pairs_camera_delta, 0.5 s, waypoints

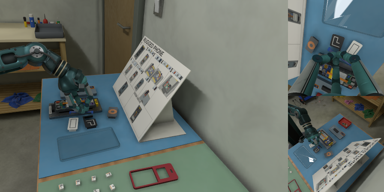R -226 46 764, 19 83 52, -97 24 -3, 0, tips 0 -7 153, 7 4 153, -7 4 153. Base. Camera 498, 9 -86 -49

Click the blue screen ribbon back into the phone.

position x=-48 y=-34 z=+47 rotation rx=+1.5 ry=-11.3 rz=-6.2 thumb thumb_x=+0 thumb_y=+4 thumb_z=-2 index index_x=-5 index_y=-3 index_z=-3 middle middle_x=+5 middle_y=-3 middle_z=-3 | base forward=+0 left=+0 turn_left=+0.0
